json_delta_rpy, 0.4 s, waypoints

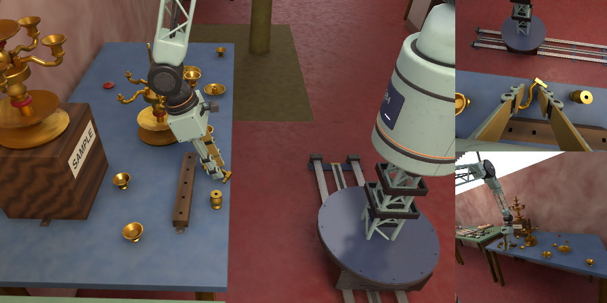R 662 145 30, -35 0 -94, 0 100 0, 41. Base. Camera 595 912 784, 3 -74 -67, -100 -4 0

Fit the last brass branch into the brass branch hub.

{"arm": {"position": {"x": -0.5, "y": 0.3, "z": 1.0}, "rotation": {"roll": 0.0, "pitch": -0.2, "yaw": -0.5}, "grip": 0.00}, "base": {"forward": 0.0, "left": 0.3, "turn_left": 0.0}}
